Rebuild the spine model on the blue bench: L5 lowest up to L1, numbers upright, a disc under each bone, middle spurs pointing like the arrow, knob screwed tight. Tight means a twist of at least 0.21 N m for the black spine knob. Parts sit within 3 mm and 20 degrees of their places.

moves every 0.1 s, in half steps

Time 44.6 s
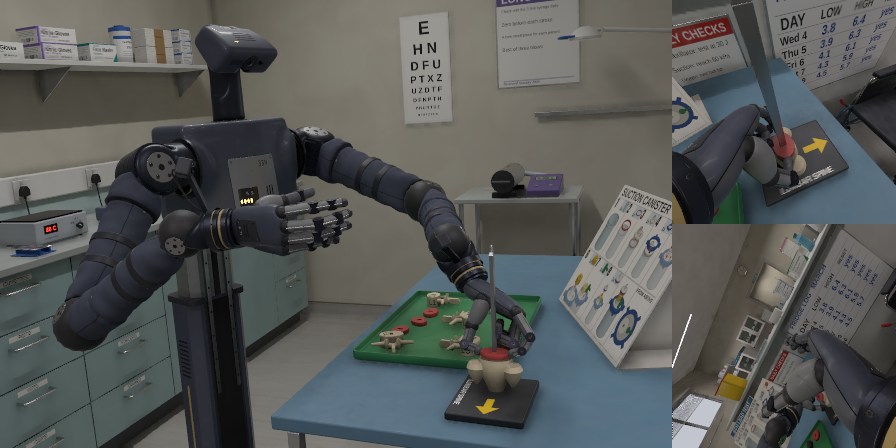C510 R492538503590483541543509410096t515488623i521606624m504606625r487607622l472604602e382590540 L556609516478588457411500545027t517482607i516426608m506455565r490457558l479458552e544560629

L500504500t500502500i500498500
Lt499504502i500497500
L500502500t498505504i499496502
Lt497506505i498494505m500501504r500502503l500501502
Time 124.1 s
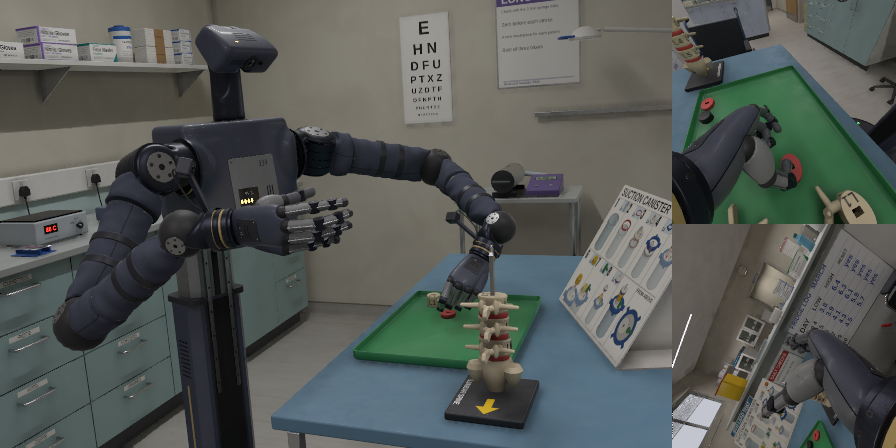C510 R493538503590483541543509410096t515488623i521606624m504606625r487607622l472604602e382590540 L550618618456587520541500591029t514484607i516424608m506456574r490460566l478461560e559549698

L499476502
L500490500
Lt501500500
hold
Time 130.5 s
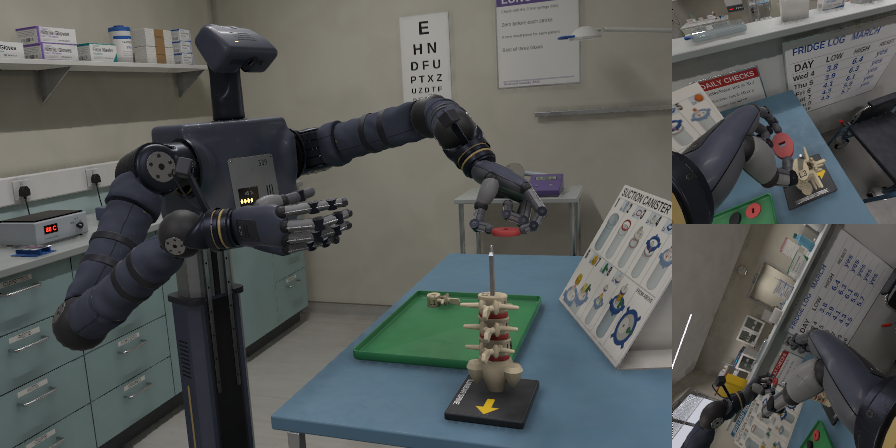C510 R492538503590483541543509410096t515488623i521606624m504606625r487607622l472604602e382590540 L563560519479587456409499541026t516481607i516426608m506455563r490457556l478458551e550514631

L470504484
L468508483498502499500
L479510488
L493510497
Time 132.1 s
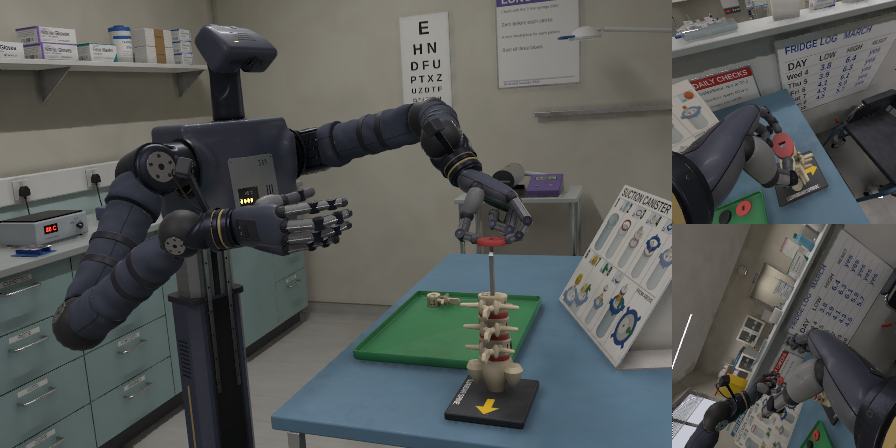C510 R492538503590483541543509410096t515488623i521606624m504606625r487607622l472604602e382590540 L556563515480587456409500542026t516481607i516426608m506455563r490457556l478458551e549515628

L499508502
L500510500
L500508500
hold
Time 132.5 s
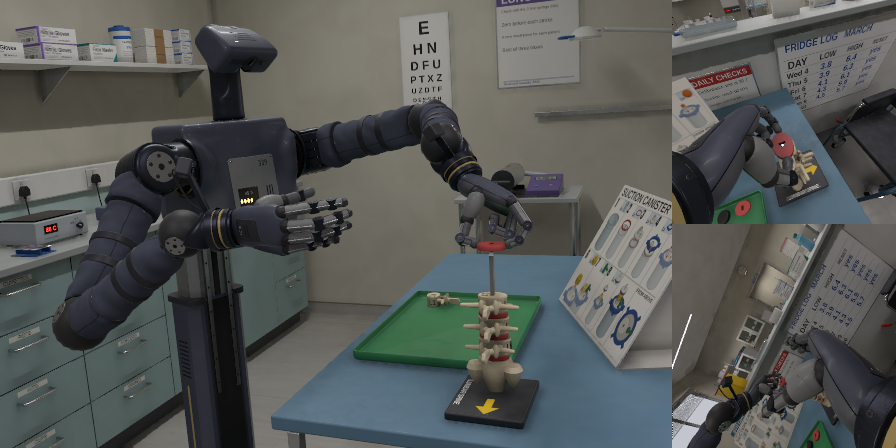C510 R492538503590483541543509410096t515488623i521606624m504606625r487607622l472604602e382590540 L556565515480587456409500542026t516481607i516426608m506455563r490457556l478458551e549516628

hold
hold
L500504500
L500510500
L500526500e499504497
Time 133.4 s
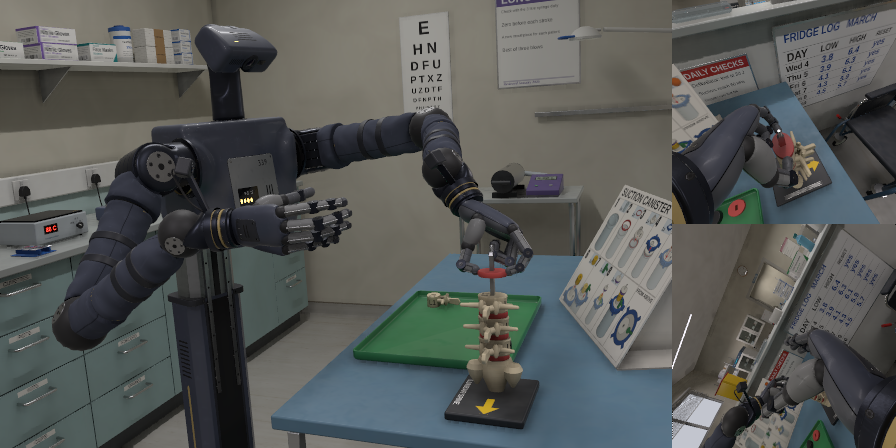C510 R492538503590483541543509410096t515488623i521606624m504606625r487607622l472604602e381590540 L556575516479587456410500543026t516481607i516426608m506455563r490457556l478458551e549522627

L500540500t500495499i501507498
L500522500t500498500i500503500
L501512503t500501500i500499500
Lt500502500i500498500
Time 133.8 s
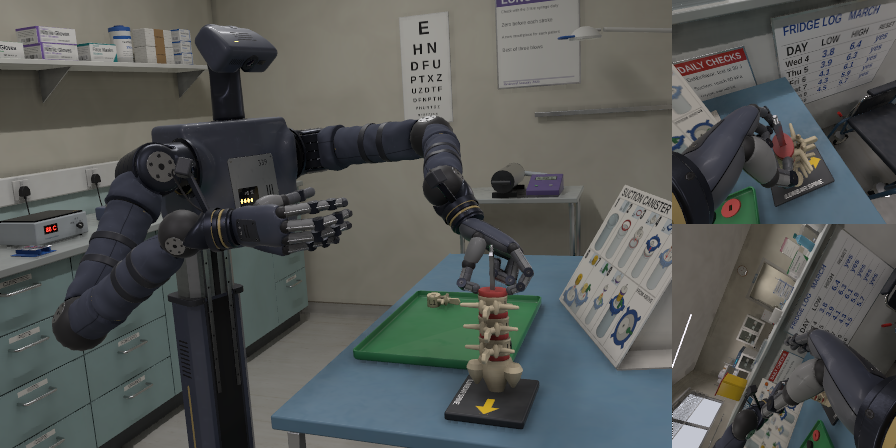C510 R492538503590483541543509410096t515488623i521606624m504606625r487607622l472604602e382590540 L556583516480587456409500542027t516482607i516425608m506455563r490457556l478458551e549525627

Lt499503502i500497500
Lt499504504i499496502
Lt499505505i499495504m500501505r500502504l501502502
Lt499503502m500502507r500501504l501503503
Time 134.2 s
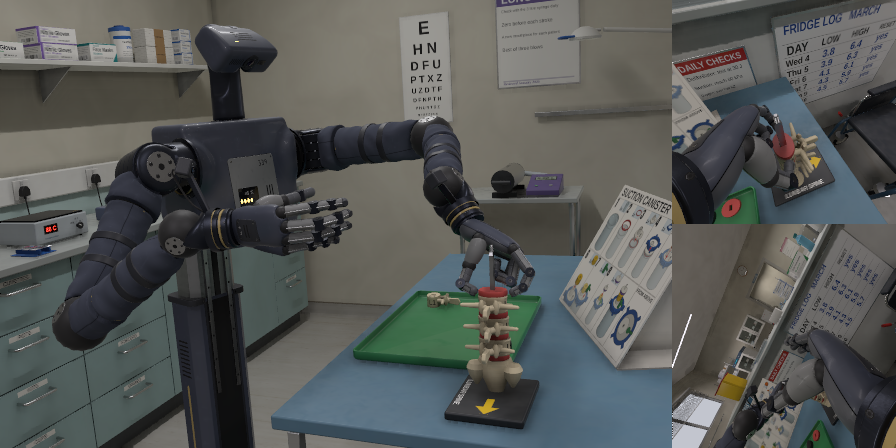C510 R493538503590483541543509410096t515488623i521606624m504606625r487607622l472604602e382590540 L556583516480587456409500542034t515487611i515420610m506455564r490457556l478459552e549526627

Lt500501500m500502508r500502507l501502505
L500498500m500500506r500500504
L500492500r500500502l500500503
L501484503m500499502r500500502e500486500
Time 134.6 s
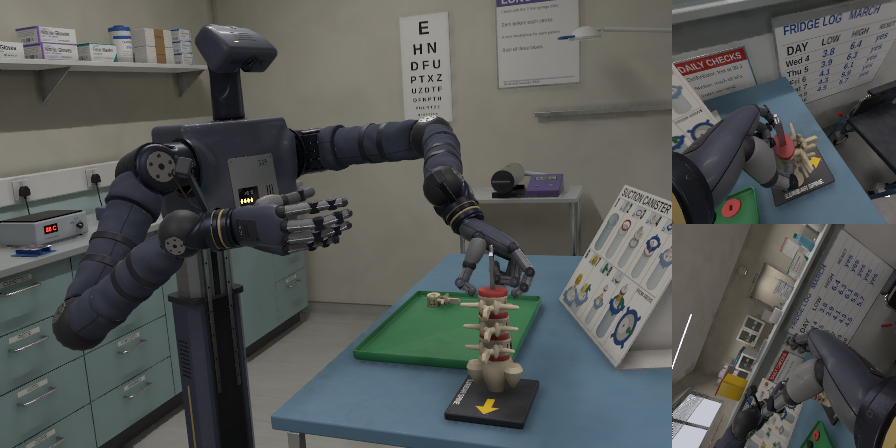C510 R492538503590483541543509410096t515488623i521606624m504606625r487607622l472604602e382590540 L556583516480587456409500542035t515487611i515418612m506457573r490459562l479461557e549525627

L507478514r500500502l500500502e507478514
L513476530m500500501r500500502
L522478549r500500502l501500502
L527482561
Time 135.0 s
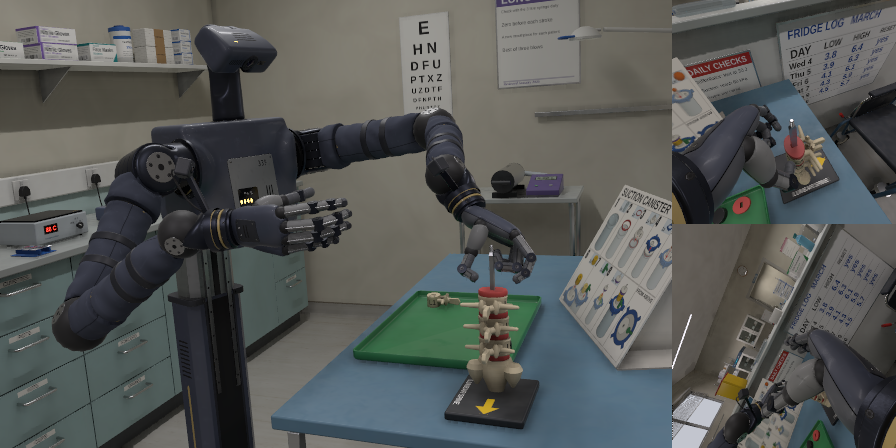C510 R492538503590483541543509410096t515488623i521606624m504606625r487607622l472604602e382590540 L559578521480587455409501542035t515487611i515418612m506456574r490459565l478461559e553521633

L525488551r500501501
L516492533r500501501
L506496516
hold
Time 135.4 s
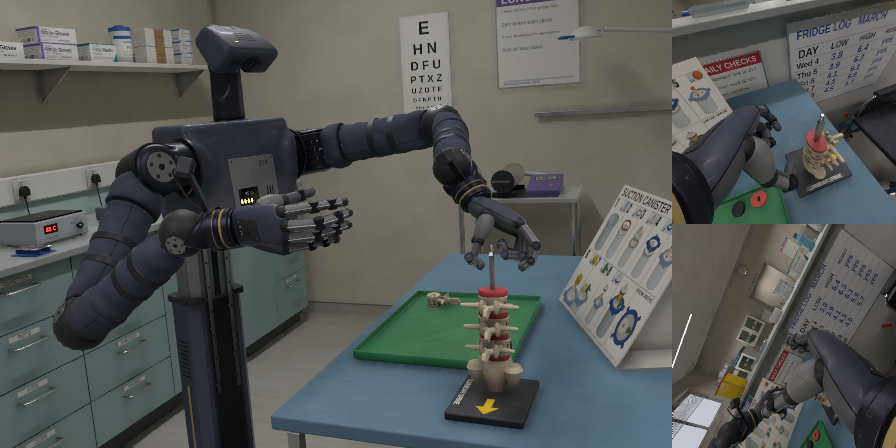C510 R493538503590483541543509410096t515488623i521606624m504606625r487607622l472604602e382590540 L563576530480587455409501542035t515487611i515418612m506456574r490460566l479461559e557520641

hold
hold
hold
Lt500502503i500498504m500500504
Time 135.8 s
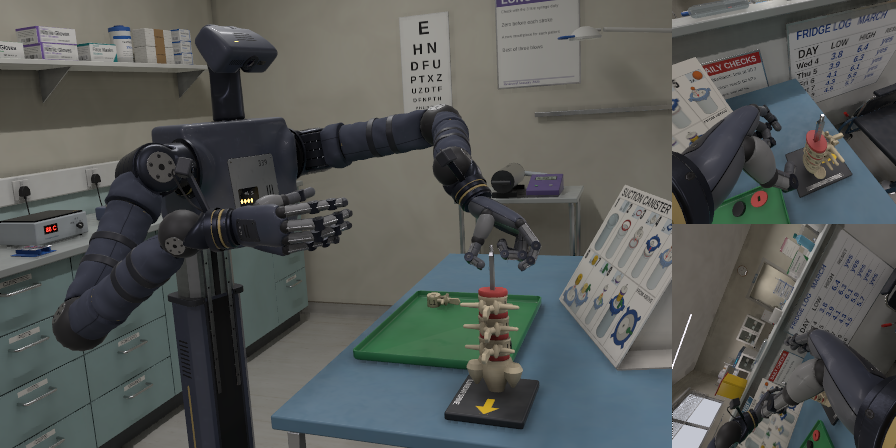C510 R492538503590483541543509410096t515488623i521606624m504606625r487607622l472604602e382590540 L563576530480587456409500542035t515487611i515418612m506456574r490460566l479461560e557520641

Lt502508509i502490510m499498519
Lt502516512i505482512m499477541
Lt497519509i505481508m500453544
Lt500516503i506488502m501442529
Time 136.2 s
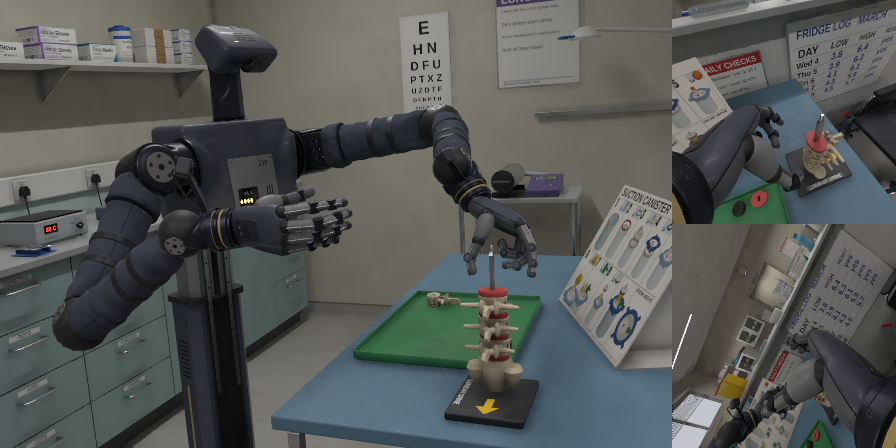C510 R492538503590483541543509410096t515488623i521606624m504606625r487607622l472604602e382590540 L563576529480587456409500542070t516503623i519399624m505436615r490460566l479461560e557520641

Lt499509500i504495500m501465510
Lm501479501
hold
Li501500500
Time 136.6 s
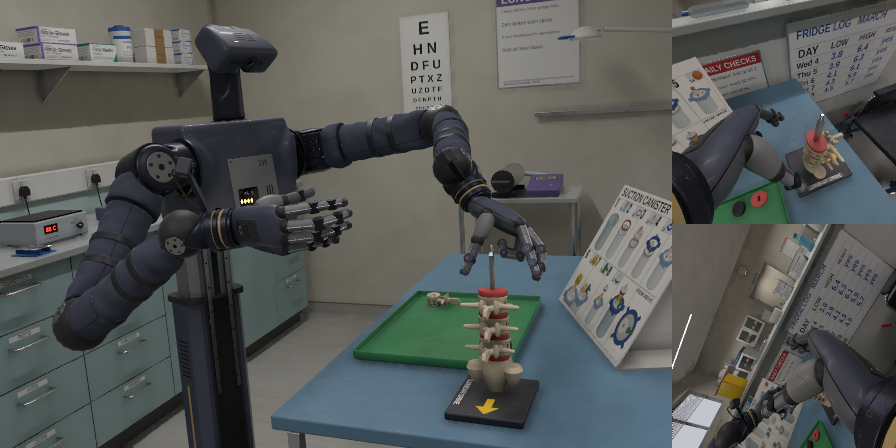C510 R492538503590483541543509410096t515488623i521606624m504606625r487607622l472604602e382590540 L563576530480587456409500542096t515512623i523394624m506397626r490460566l479461560e557520641

L501502507t500489501i501507501m500510499
L503506517497500501500i500512501m500512500
L510512535489500504500t500487501i500512501m500512500e518506543
L515522559481500509500t500488500i500507499m500512500
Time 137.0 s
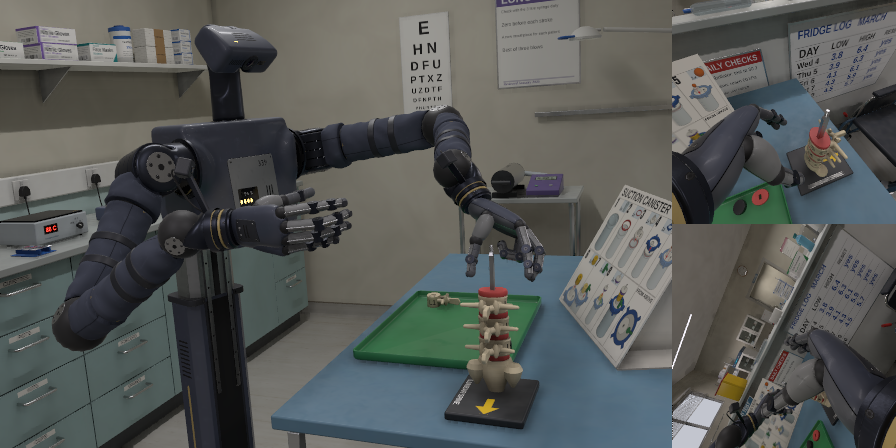C510 R492538503590483541543509410096t515488623i521606624m504606625r487607622l472604602e382590540 L563577532479586454410501543083t515502624i523405627m506404625r490460566l479461560e559521645

L519530583474498514500t500487500i500508499m500512500
L522538602468498516500t500495500i500509500m500506500
L522540611467498516500t500495500i500509500m500505500
L520542610467500514500t500496500i500499500m500502500e500568641
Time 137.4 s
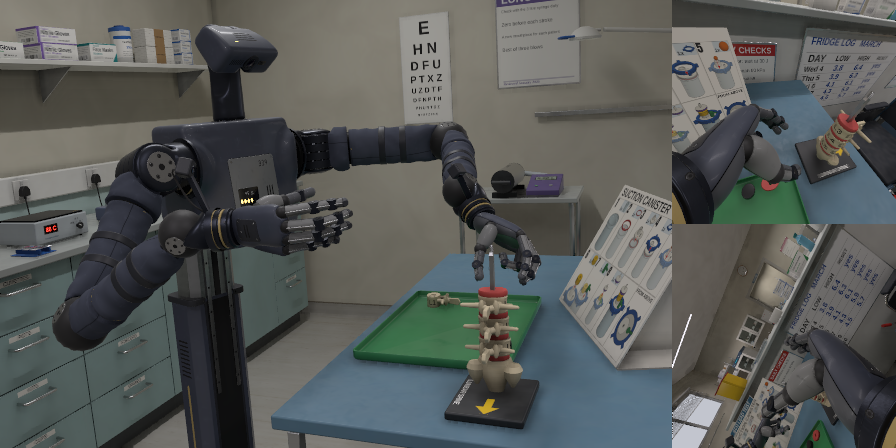C510 R493538503590483541543509410096t515488623i521606624m504606625r487607622l472604602e382590540 L568584553471571435409500541060t515491624i524416626m506416625r490460566l479461560e564533672

L519540608473500512500t500499500i500501500m500502500e487556626
L520540606482498510500t500498500i500502500m500502500e479540615
L519538603491498505500t500493499i500507499m500504499r500500498l500499498e474526602
L521536599t500499500i500499500m500501500r501500500l500499500e472512586
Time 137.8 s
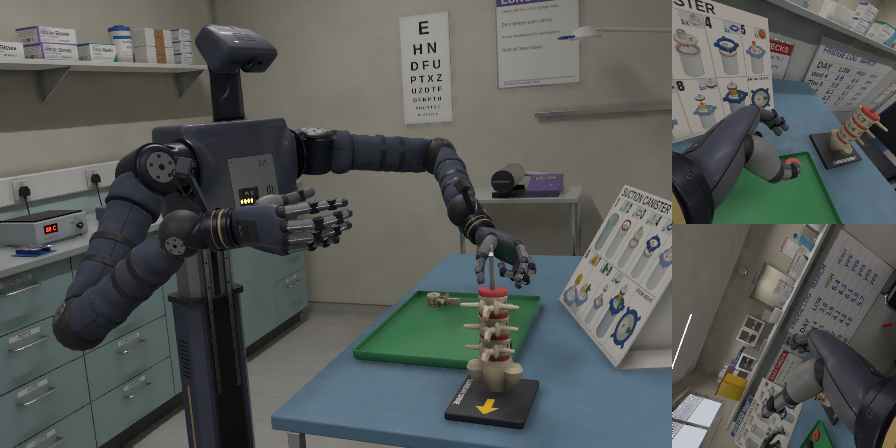C510 R492538503590483541543509410096t515488623i521606624m504606625r487607622l472604602e382590540 L572592575468559426408500540052t515486624i524419626m506419625r490460566l479461559e561542697

L519536599503500497500i500499500r500500501l500500501e472498577
L518536596511498494500t500504500i500499500r500500501e475482565
L516534595519498493500i500501500m500499500e476472557
L519530594523498493500t500501500
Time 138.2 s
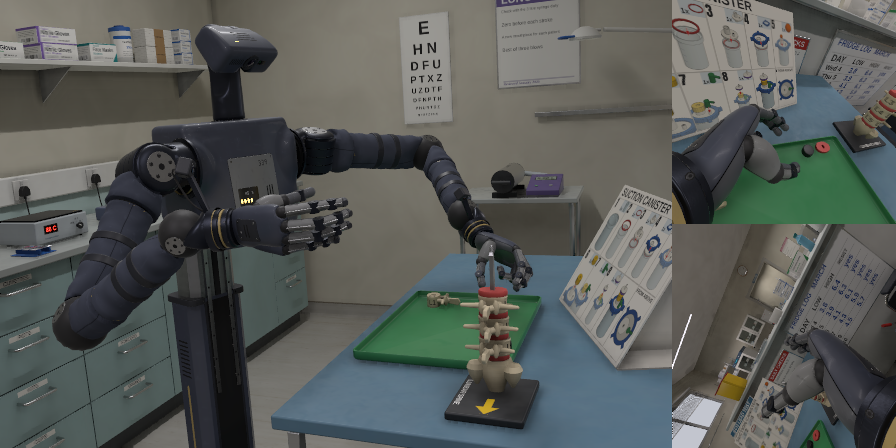C510 R493538503590483541543509410096t515488623i521606624m504606625r487607622l472604602e381590540 L576600596471565430408501539054t515488624i524419625m506419625r490460566l479461560e555539712

L517530589524498491500
L515528579524500491500
L511524562519500493500
L508514541512500497500
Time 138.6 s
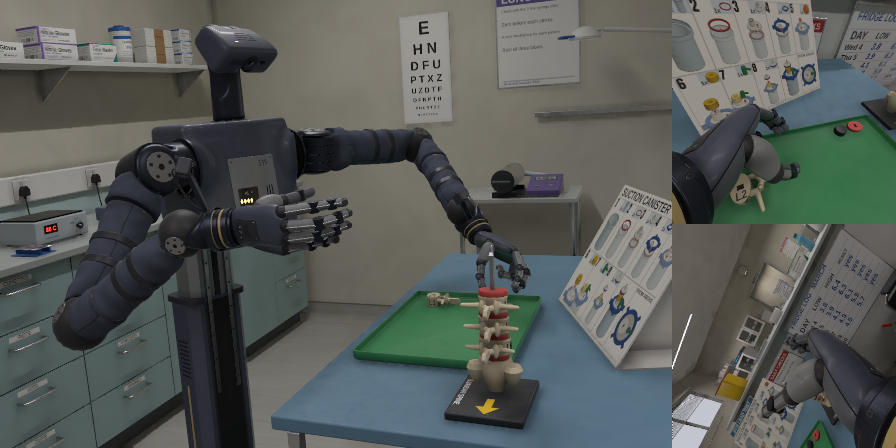C510 R492538503590483541543509410096t515488623i521606624m504606625r487607622l472604602e382590540 L580606614476577441407500538054t515488624i524419626m506419625r490460566l479461560e550535721

L505510524507500499500
L502504510
hold
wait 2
B500500501
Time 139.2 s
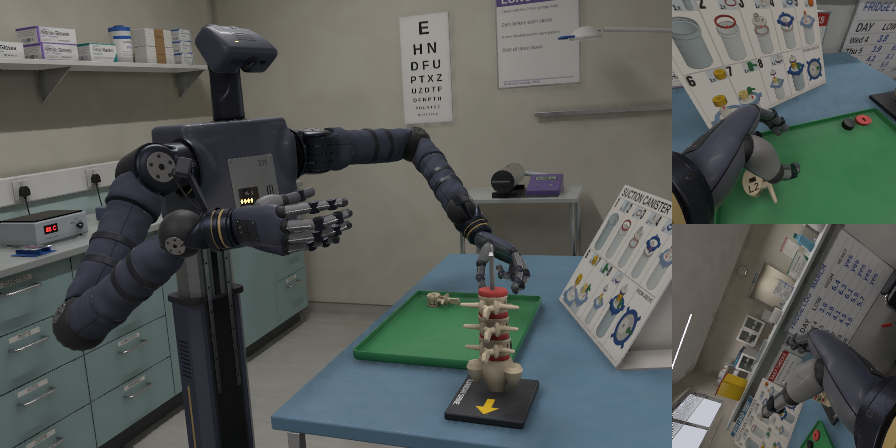C510 R492538503590483541543509410096t515488623i521606624m504606625r487607622l472604602e382590540 L580608617476579443407500538054t515488624i524419626m506419625r490460566l479461560e549535722

B500500510
B500500527
L500500504 B500500543
R505498504 B500500549
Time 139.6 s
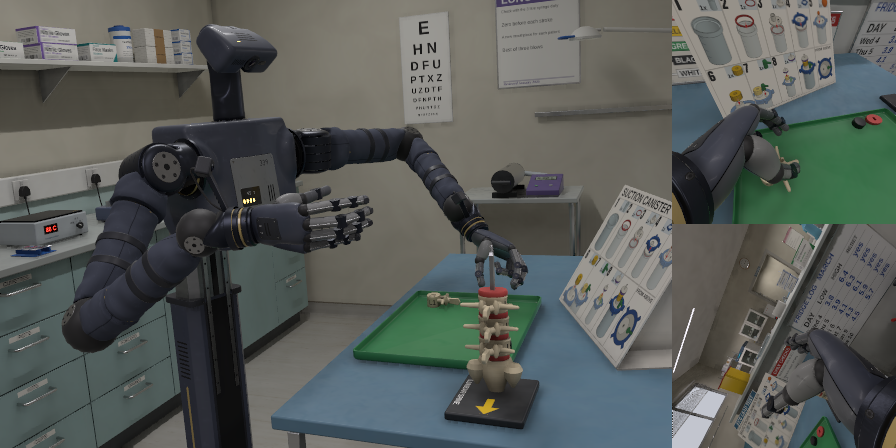C510 R502538507587483547549509413096t515488623i521606624m504606625r487607622l472604602e389590537 L582607627481579442405500531054t515488624i524419626m506419625r490460566l479461560e543535731

B500500544
B500500528
hold
R494502495 L499498493
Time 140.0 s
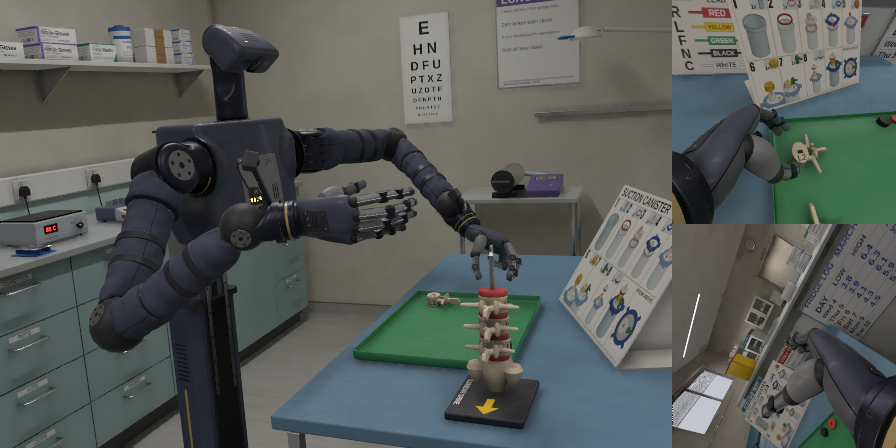C510 R515538515582483555556509418096t515488623i521606624m504606625r487607622l472604602e399590533 L583608642486579440403500523054t515488624i524419626m506419625r490460566l479461560e535535741

hold
hold
hold
L499508493500496500500
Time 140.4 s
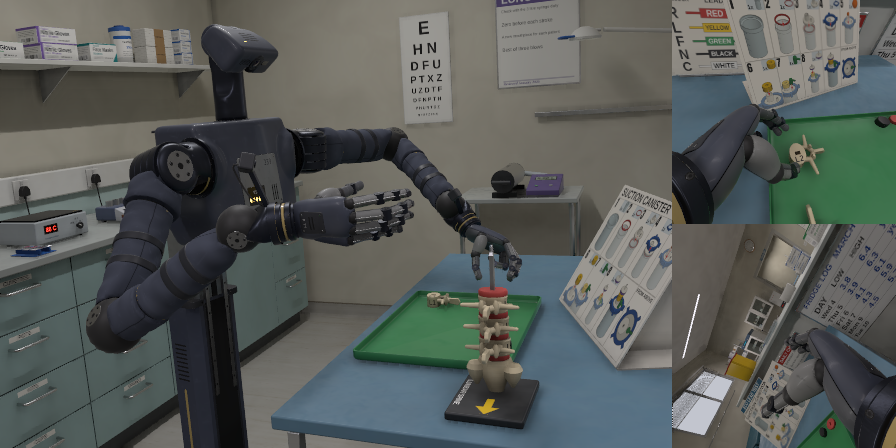C510 R514538515582483554556509418096t515488623i521606624m504606625r487607622l472604602e399590534 L583608640486579440403500523054t515488624i524419626m506419625r490460566l479461560e536535740

L495518482500492500500
L492532474500490500500
L492542474500490500500
L494544484
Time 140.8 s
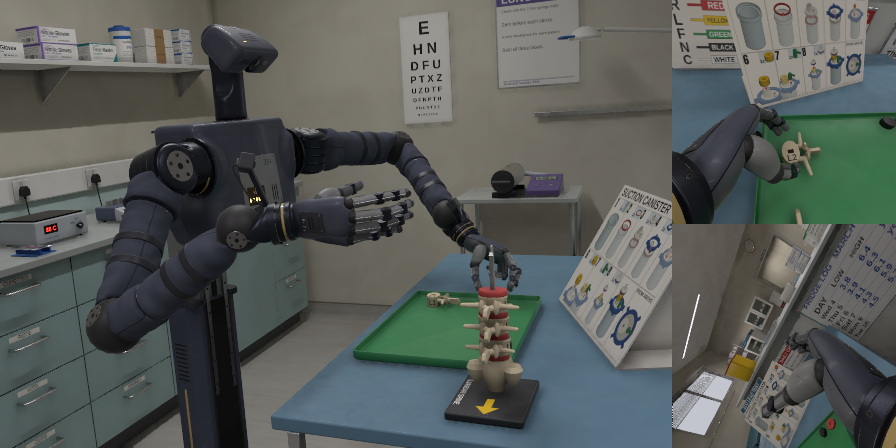C510 R514538514582483554556509418096t515488623i521606624m504606625r487607622l472604602e399590534 L582614636489579440401499517054t515488624i524419626m506419625r490460566l479461560e539538736

L498538495498498499500t500496500i500504500m500504500
L500524500t500488500i500512500m500512500
L499514502t500488500i500512500m500512500
Lt500489500i500508500m500510500
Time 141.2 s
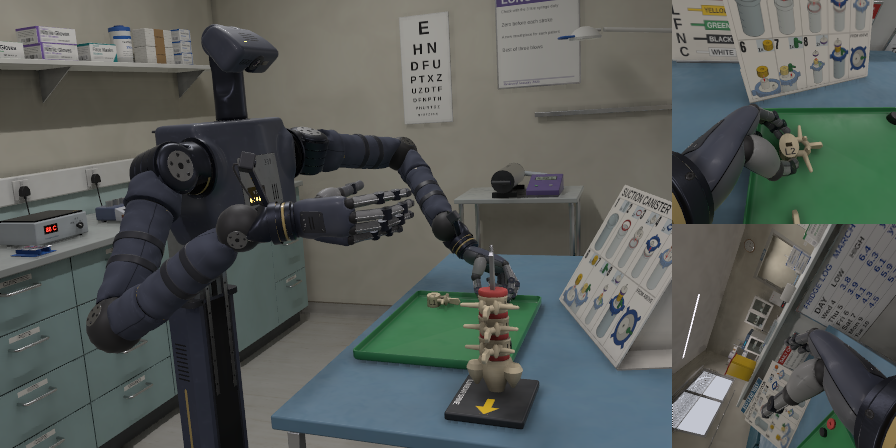C510 R514538515582483554556509418096t515488623i521606624m504606625r487607622l472604602e399590534 L582620635490579439401500516039t515481625i524426626m506428625r490460566l479461560e541541734

Lt499500500i500503500m500501500
Lt500491498i499507498m500504498r500500498l500500499
Lt501480495i498512497m500508497r500500497l501500497
Lt502473492i498514496m499511496r500500497
Lr500500497l501499497
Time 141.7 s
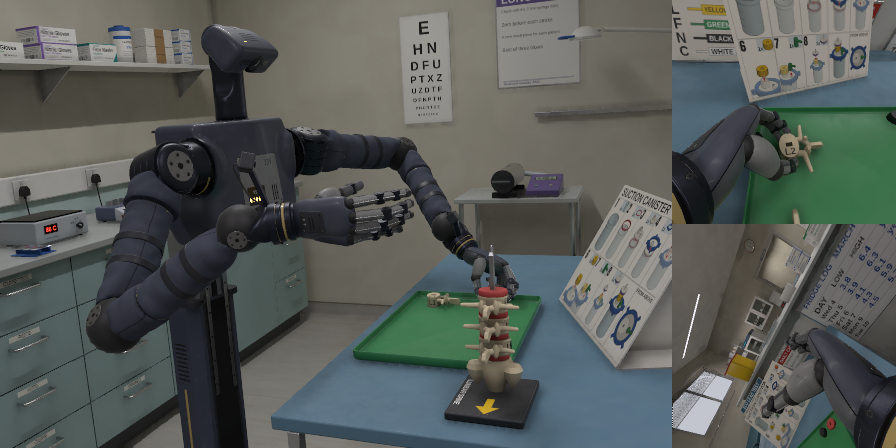C510 R514538515582483554556509418096t515488623i521606624m504606625r487607622l472604602e399590534 L582620635490579439401500516037t516480624i524427626m507429625r490460564l479461558e541541734

R500500500 Lt502473492i498515496m499512496r500500497l501500497
Lt502474493m500512496r500500497
Lr500500497l500500498
L500494500
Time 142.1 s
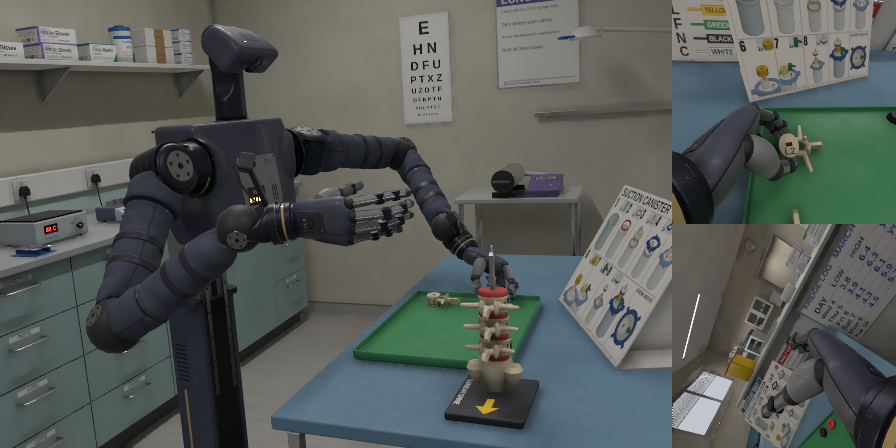C510 R514538515582483554556509418096t515488623i521606624m504606625r487607622l472604602e399590534 L582620635490579439401500516036t515480624i524427625m506429625r490460560l479461554e541541734

L500484500r500499497l500500498
L501466498497500501500
L500452496493500501500l500499498
L500442480486500502500
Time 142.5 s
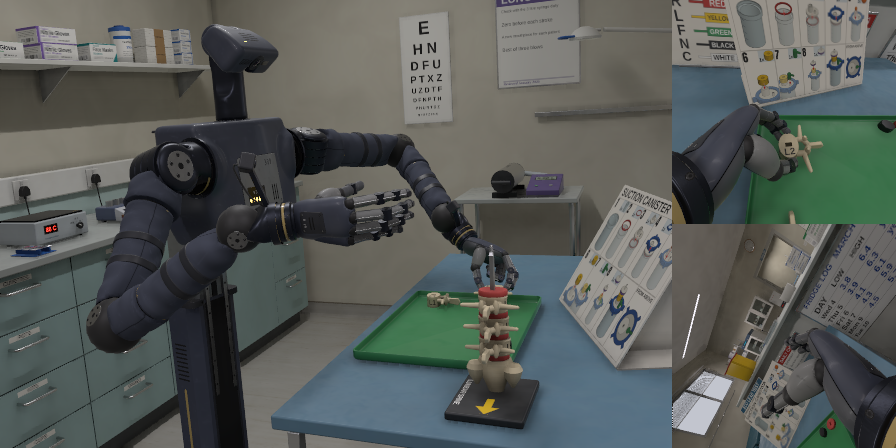C510 R514538515582483554556509418096t515488623i521606624m504606625r487607622l472604602e399590534 L582612634490576436401500516036t515480624i524428625m506429625r491459557l479460552e539539736

L498440462479502504500r499499499
L497440439474502504500
L494440421472502505500r499499499l500499499e521508472
L492438411476502505500e532502459
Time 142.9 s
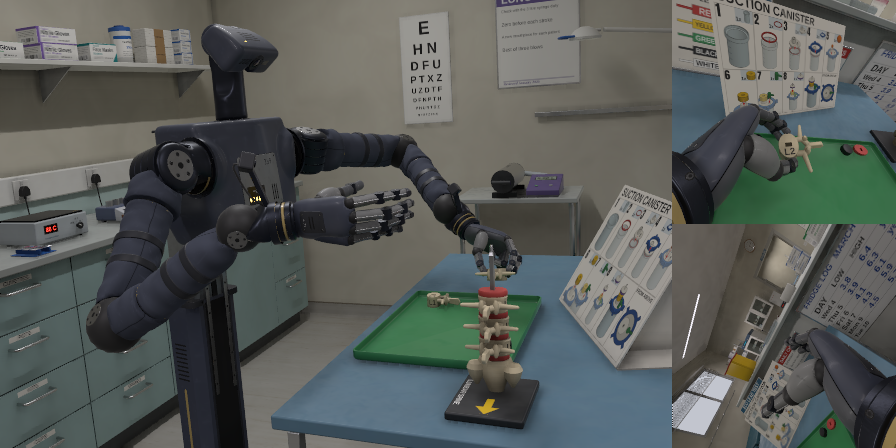C510 R514538515582483554556509418096t515488623i521606624m504606625r487607622l472604602e398590534 L581598620486563423401499517036t515480624i524428625m506429625r490458556l478459551e541539733

L494436407483502503500
L492438406490502502500r500498499
L494436405494502499500
L494436405
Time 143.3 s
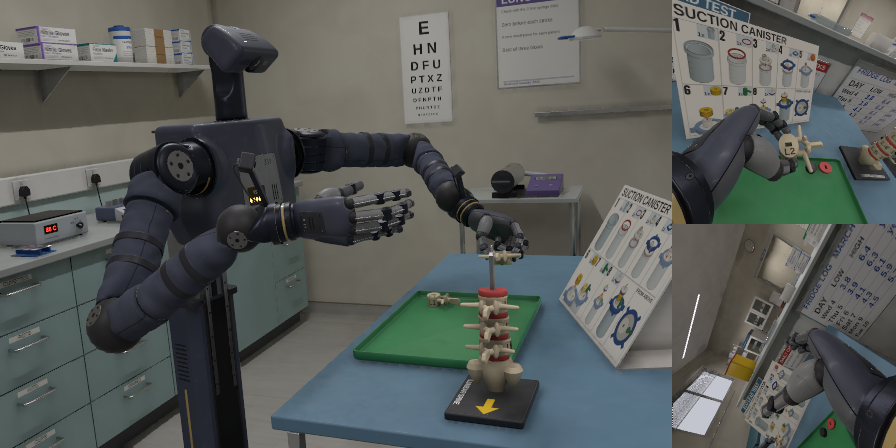C510 R514538515582483554556509418096t515488623i521606624m504606625r487607622l472604602e399590534 L579585599485557419402500519036t515480624i524428625m506429625r490457556l478458551e549539721

L494434407500502500500
L492434406e535464417
L492436406500502500500
L493436405500504500500
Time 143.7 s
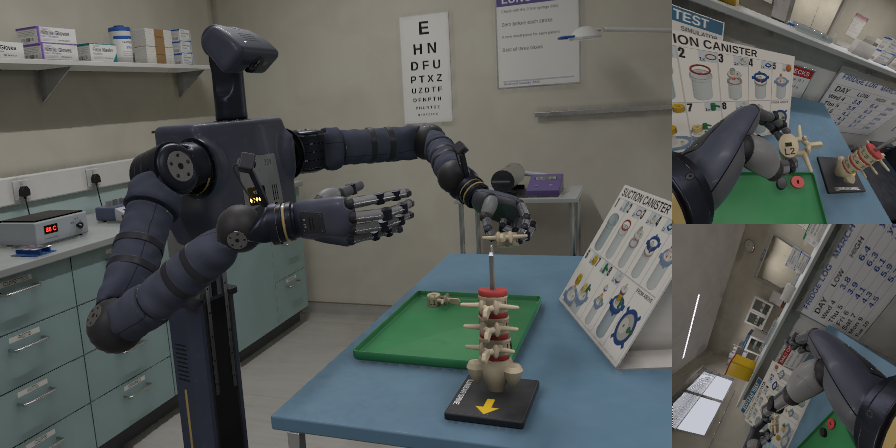C510 R514538515582483554556509418096t515488623i521606624m504606625r487607622l472604602e399590534 L577571579483557420402499520036t515480624i524428625m506429625r490457556l478458551e557532704

L494436405
L493440405501502498500
L492448406503502499500e506462404
L492460402507502499500e499456396
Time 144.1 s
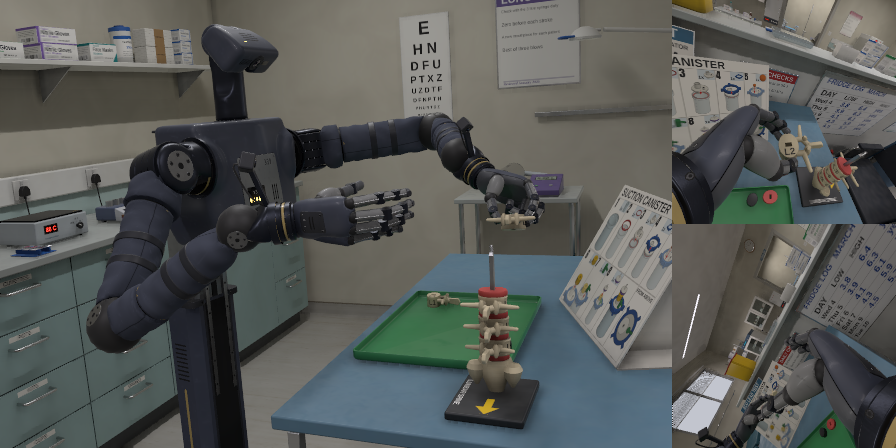C510 R514538515582483554556509418096t515488623i521606624m504606625r487607622l472604602e399590534 L576559558481559421403499523036t515480624i524428625m506429625r490457556l478458551e559525684

L492470400512502497500e490458390
L491478397520502494500e479458381
L493480398526502492500e466456375
L493484403526502492500
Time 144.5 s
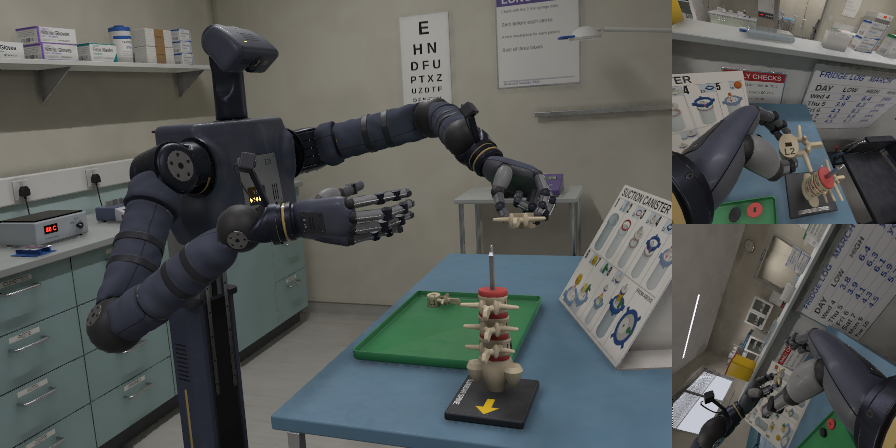C510 R514538515582483554556509418096t515488623i521606624m504606625r487607622l472604602e399590534 L574555537482571432403500525036t515480624i524428625m506429625r490457556l478458551e555516659

L491486413525500494500
L493490438518500495500
L496492461510500498500
L500496485
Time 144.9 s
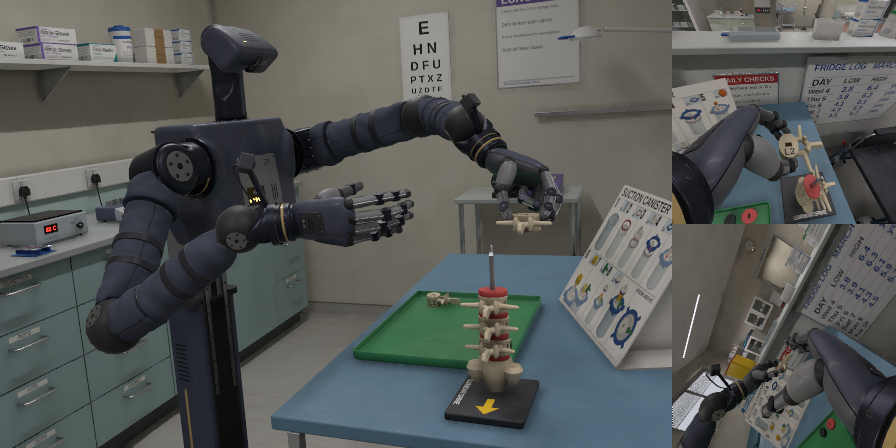C510 R514538514582483554556509418096t515488623i521606624m504606625r487607622l472604602e399590534 L573553525484579440403499525036t515480624i524428625m506429625r490457556l478458551e546514641

hold
hold
hold
L489500495499500497500
